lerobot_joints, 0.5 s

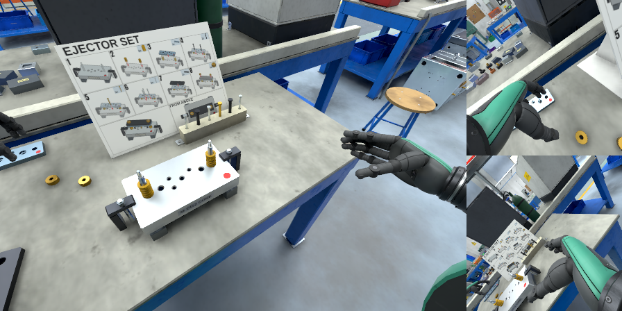R joints -30 16 53 135 100 -60 37, 355 -331 190, 43 88 -19, 88 -45 -13, 96, tips 15 -12 123, 21 106 124, 4 106 125, -13 107 122, -28 104 102. L joints 92 61 -90 76 78 -50 36, 642 385 95, -2 -17 -98, -97 -23 6, 82, tips 15 2 124, 24 -95 125, 6 -95 125, -10 -40 66, -21 -39 60. Torso joints 227. Base. Head -15 39. Camera 145 -22 477, 65 -20 -73, -26 -97 4
{"right_j1.pos": -29.9, "right_j2.pos": 16.0, "right_j3.pos": 52.5, "right_j4.pos": 135.4, "right_j5.pos": 99.6, "right_j6.pos": -59.6, "right_j7.pos": 37.1, "right_grip.pos": 100, "right_thumb_x.pos": 14.9, "right_thumb_y.pos": -12.0, "right_thumb_z.pos": 123.1, "right_index_x.pos": 21.1, "right_index_y.pos": 105.6, "right_index_z.pos": 124.2, "right_middle_x.pos": 3.9, "right_middle_y.pos": 106.3, "right_middle_z.pos": 125.3, "right_ring_x.pos": -12.6, "right_ring_y.pos": 106.7, "right_ring_z.pos": 121.6, "right_little_x.pos": -28.2, "right_little_y.pos": 104.3, "right_little_z.pos": 102.2, "left_j1.pos": 92.2, "left_j2.pos": 61.2, "left_j3.pos": -90.1, "left_j4.pos": 75.7, "left_j5.pos": 77.8, "left_j6.pos": -50.5, "left_j7.pos": 35.7, "left_grip.pos": 85, "left_thumb_x.pos": 15.0, "left_thumb_y.pos": 1.6, "left_thumb_z.pos": 124.5, "left_index_x.pos": 23.8, "left_index_y.pos": -95.5, "left_index_z.pos": 125.4, "left_middle_x.pos": 6.3, "left_middle_y.pos": -95.0, "left_middle_z.pos": 125.4, "left_ring_x.pos": -9.8, "left_ring_y.pos": -40.3, "left_ring_z.pos": 66.1, "left_little_x.pos": -21.4, "left_little_y.pos": -39.3, "left_little_z.pos": 59.7, "t1.pos": 226.9, "forward.pos": 0.0, "left.pos": 0.0, "turn_left.pos": 0.0, "pan.pos": -15.0, "tilt.pos": 39.1}

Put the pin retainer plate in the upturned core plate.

{"right_j1.pos": -29.9, "right_j2.pos": 15.9, "right_j3.pos": 52.6, "right_j4.pos": 135.4, "right_j5.pos": 99.8, "right_j6.pos": -59.7, "right_j7.pos": 36.9, "right_grip.pos": 100, "right_thumb_x.pos": 14.9, "right_thumb_y.pos": -12.0, "right_thumb_z.pos": 123.1, "right_index_x.pos": 21.1, "right_index_y.pos": 105.6, "right_index_z.pos": 124.3, "right_middle_x.pos": 3.9, "right_middle_y.pos": 106.3, "right_middle_z.pos": 125.3, "right_ring_x.pos": -12.6, "right_ring_y.pos": 106.7, "right_ring_z.pos": 121.6, "right_little_x.pos": -28.2, "right_little_y.pos": 104.3, "right_little_z.pos": 102.2, "left_j1.pos": 89.7, "left_j2.pos": 51.0, "left_j3.pos": -89.0, "left_j4.pos": 50.3, "left_j5.pos": 75.0, "left_j6.pos": -47.6, "left_j7.pos": 25.3, "left_grip.pos": 86, "left_thumb_x.pos": 15.1, "left_thumb_y.pos": 1.8, "left_thumb_z.pos": 124.2, "left_index_x.pos": 23.8, "left_index_y.pos": -95.5, "left_index_z.pos": 125.4, "left_middle_x.pos": 6.2, "left_middle_y.pos": -95.2, "left_middle_z.pos": 125.4, "left_ring_x.pos": -9.9, "left_ring_y.pos": -40.2, "left_ring_z.pos": 66.4, "left_little_x.pos": -21.1, "left_little_y.pos": -39.3, "left_little_z.pos": 60.0, "t1.pos": 227.3, "forward.pos": 0.0, "left.pos": 0.2, "turn_left.pos": 0.0, "pan.pos": -14.9, "tilt.pos": 39.0}
